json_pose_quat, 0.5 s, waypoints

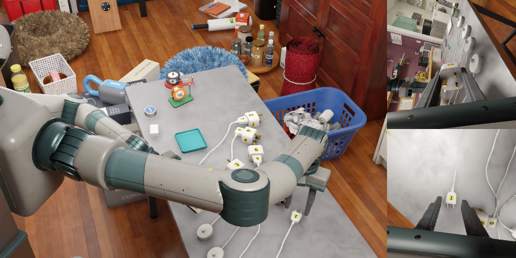R 397 -727 59, -1 1 -100, 5 100 1, 47. L 266 -469 90, -20 -94 -27, -33 32 -89, 44. Camera -546 -887 1151, 67 35 -65, 45 -89 -2
{"right": {"position": [0.397, -0.727, 0.059], "rotation": [0.003, -0.023, -1.000, -0.006], "gripper": 0.047}, "left": {"position": [0.266, -0.469, 0.090], "rotation": [0.182, 0.078, -0.792, 0.577], "gripper": 0.044}}

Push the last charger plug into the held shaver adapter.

{"right": {"position": [0.398, -0.727, 0.015], "rotation": [0.000, -0.029, -1.000, 0.000]}, "left": {"position": [0.266, -0.469, 0.091], "rotation": [0.182, 0.077, -0.792, 0.578], "gripper": 0.032}}
